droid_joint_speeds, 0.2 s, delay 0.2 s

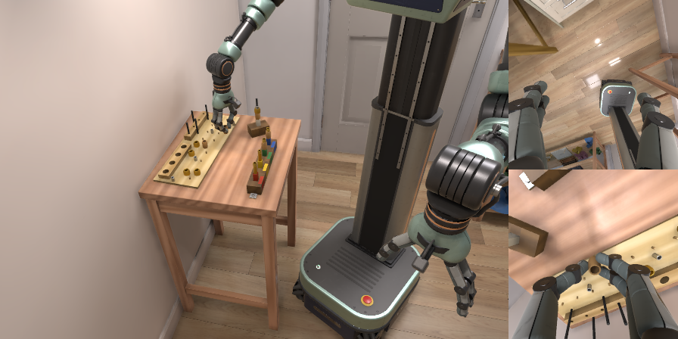R joints -32 47 89 47 -55 -3, 246 -499 85, 4 0 -100, 100 5 4, 10, tips 0 -15 146, 12 12 147, -12 14 148. L joints 22 15 86 15 -109 89, 524 334 269, 0 0 -100, 0 -100 0, 126, tips 0 75 145, 12 -74 147, -12 -74 147. Torso joints 938. Base. Camera 972 410 850, -52 -56 -65, -69 72 -6

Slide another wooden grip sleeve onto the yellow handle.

[0.06, -0.35, 0.63, -0.49, -0.59, 0.09, 1.00, 0.000, 0.000, 0.000, 0.000, -0.003, -0.006, 0.000, 0.000, 0.000, 0.00, 0.00, 0.00, 0.00, 0.00, 0.00, 0.00, 0.000, 0.000, 0.000, 0.000, 0.000, 0.000, 0.000, 0.000, 0.000, 0.000, 0.000, 0.000, 0.00]
